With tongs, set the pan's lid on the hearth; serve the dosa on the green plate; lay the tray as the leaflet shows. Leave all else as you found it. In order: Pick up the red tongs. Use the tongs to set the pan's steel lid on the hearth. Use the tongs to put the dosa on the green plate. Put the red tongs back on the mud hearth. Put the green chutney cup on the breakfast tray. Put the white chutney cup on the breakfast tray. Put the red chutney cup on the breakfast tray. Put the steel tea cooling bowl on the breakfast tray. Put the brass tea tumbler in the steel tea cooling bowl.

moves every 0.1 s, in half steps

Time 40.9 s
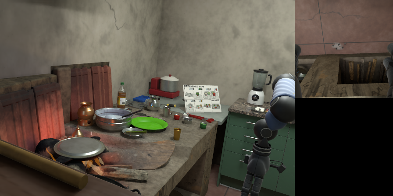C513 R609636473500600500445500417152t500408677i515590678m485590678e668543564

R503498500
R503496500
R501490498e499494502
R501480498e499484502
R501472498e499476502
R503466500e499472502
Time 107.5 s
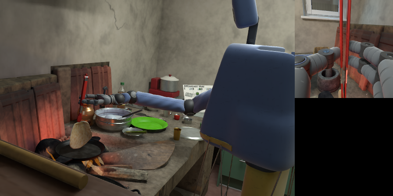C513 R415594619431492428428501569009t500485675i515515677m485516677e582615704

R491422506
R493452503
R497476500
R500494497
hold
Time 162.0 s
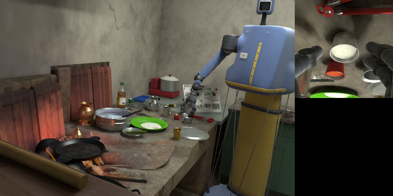C513 R603672863471591470572500431078t500449676i515549678m485549678e699520930

R490526486e522566484
R493514493e507538490
R495506497e498518496
Re494504501
hold
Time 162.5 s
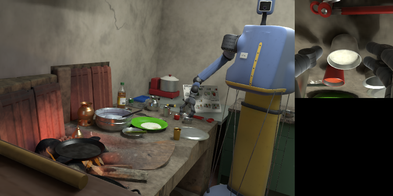C513 R602677862472591470572500431078t500449676i515549678m485549678e702530927

Rt500505500i500495500m500495500
hold
Rt500505500i500495500m500495500
Rt500505500i500495500m500495500
Rt500505500i500495500m500495500
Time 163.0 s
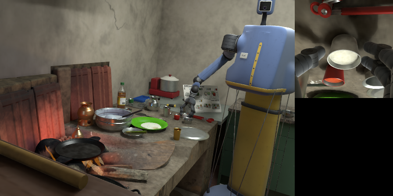C513 R602677862472591470572500431067t500455676i515544678m485544678e702530927

Rt500505500i500495500m500495500
Rt500505500i500495500m500495500
R500498497t500505500i500495500m500495500
Rt500505500i500495500m500495500
Rt500505500i500495500m500495500
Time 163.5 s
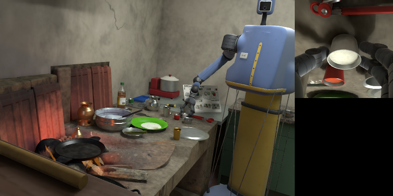C513 R602677862472591470572500431052t500462677i515537678m485537678e702530927

Rt500501500i500495500m500495500
Ri500500501m500499500
Rt500504499i500498499m500497499
Rt500509498i500495499m500495499
Rt500511497i500493498m500493498
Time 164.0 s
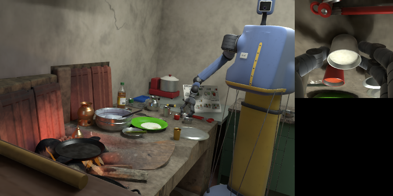C513 R602677862472591470572500431049t500463677i515535678m485535678e702530927

Rt500510498
Rt500510498i500492498m500492498
hold
hold
Ri500493499
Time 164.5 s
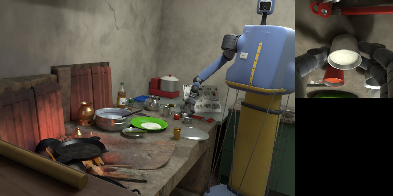C513 R602677862472591470572500431047t500465676i515534678m485534678e702530927

hold
hold
hold
R502482497e483474510
R500462497e467446518
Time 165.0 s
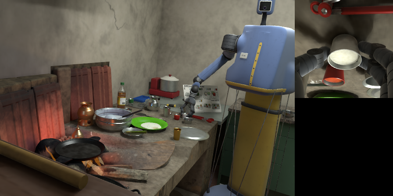C513 R602676862472591470572500431047t500465676i515534678m485534678e701528928

R488438503500502500500e470434518
R472422512500504500500e478436514
R456414520500508500500e477440511
R441414527500512500500e477444511
R436414531500512500500e473450507
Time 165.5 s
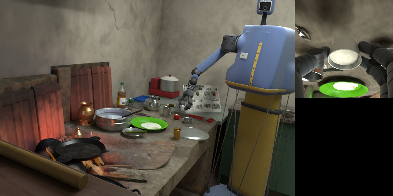C513 R593656867470591472568500427047t500465676i515534678m485534678e695511932

R436414531500512500500e475450507
R435414529500512500500e478456506
R432416530502514501500
R430428533502514501500
R426438535500516500500
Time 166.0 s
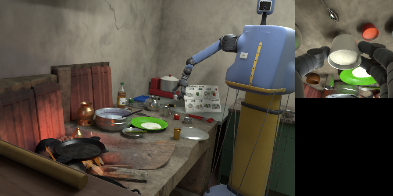C513 R576635876468592476559500419047t500465676i515534678m485534678e689498933

R419452538500518500500e459498505
R414466542502518501500
R407480544502520501500
R403488546502520501500e434518507
R400494547502522501500e435526505
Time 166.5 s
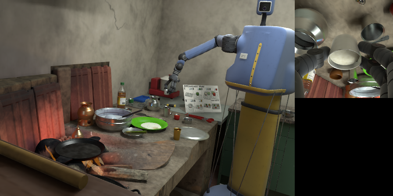C513 R552627889464592482544500410047t500465676i515534678m485534678e675498935

R402496548502522501500e426524504
R402498548502522501500e423520501
R402498548502522501500e422520499
R402494548502524501500e417520495
R402496548502524501500e414518493
